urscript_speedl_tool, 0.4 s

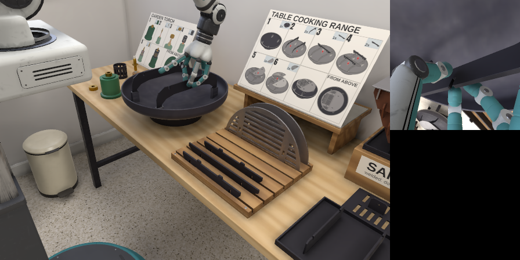R -17 425 1020, -33 93 -19, 63 6 -77, 21, tips 0 -19 146, 112 -36 130, 11 15 147, -11 15 147, -111 -36 131. Base. Camera 568, 1 53 85, 100 -1 0

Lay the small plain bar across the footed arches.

speedl(in_tool([-0.059, 0.013, -0.126, -0.01, 0.01, -0.11]), a=5)
rq_move(221)
set_thumb([0.000, 0.000, 0.000])
set_index([0.000, 0.000, 0.000])
set_middle([0.000, 0.000, 0.000])
set_ring([0.000, 0.000, 0.000])
set_little([0.000, 0.000, 0.000])
set_base([0.000, 0.000, 0.000])
